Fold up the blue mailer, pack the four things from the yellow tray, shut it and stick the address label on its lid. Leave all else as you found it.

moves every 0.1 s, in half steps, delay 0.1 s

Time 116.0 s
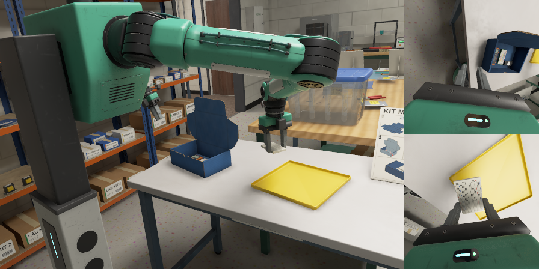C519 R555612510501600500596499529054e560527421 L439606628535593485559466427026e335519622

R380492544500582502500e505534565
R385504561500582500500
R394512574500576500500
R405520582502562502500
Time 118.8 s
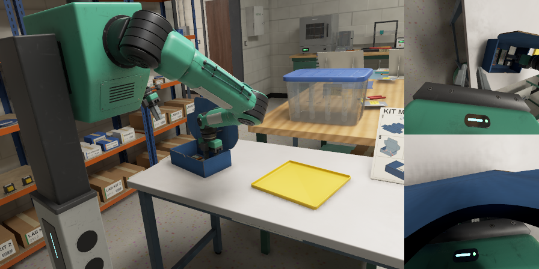C519 R499650570500600500563500423054e534566487 L439606628535593485559466427026e335519622

R500498496500500500510
R500498498500500500509
hold
hold
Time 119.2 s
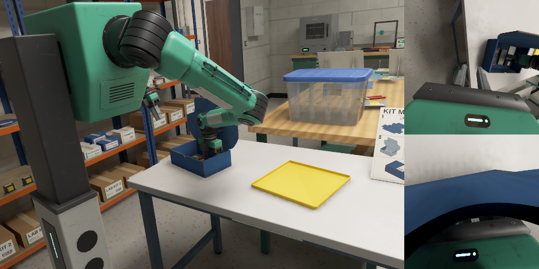C519 R499650570500600500563500423063e534566487 L439606628535593485559466427026e335519622

hold
hold
R500452496 L528498498505530486505
R498404496 L554496500512562471500
R500380500e538452501 L566496501515574463500
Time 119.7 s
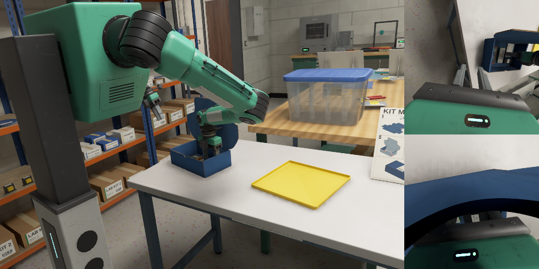C519 R499643569500600500563500423063e535565487 L443606628539590481545464418031e336519622

R500380498e536448505 L564496503515574463500
R500372498e532448507 L562494501515574465500
R502368498500498500500e530444506 L560494499515574465500
R510368495504482500500 L560494499515576463500
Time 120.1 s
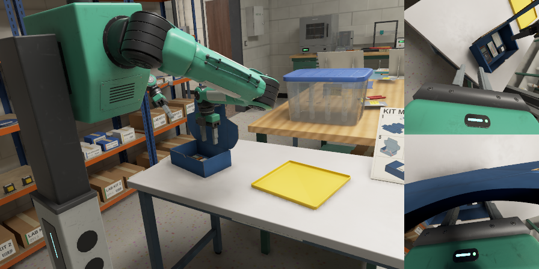C519 R499617570500600500564500423063e543554487 L457606629547581466486469406031e345526624

R521372492508464501500 L560494501517576463500e576540504
R533392489514442501500 L560496499517574463500e586538503
R545414488518424499500 L554496498515570465500e588534499
R549440486520416500500 L532498497508544479500
